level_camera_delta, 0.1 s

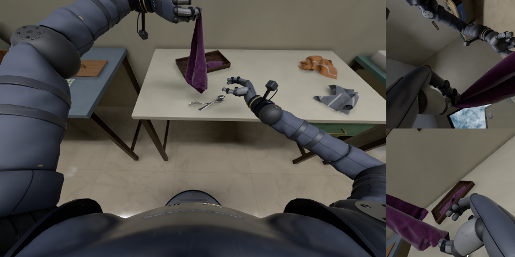R 154 378 470, -85 20 48, 49 0 87, 45, tips 15 17 124, 23 77 126, 6 77 125, -10 40 66, -21 39 60. L 10 147 538, 93 10 36, -36 1 93, 0, tips 13 -44 124, 25 -46 124, 7 -52 127, -10 -43 56, -22 -42 51. Base. Head 0 57. Camera 1401, 0 84 54, 100 0 0

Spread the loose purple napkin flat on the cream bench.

R509498500500492501501t500500500i500500500m500500500r500500500l501499500 L499499489501505500500t506472486i494512494m497517490r500500500l500500500 B500500500
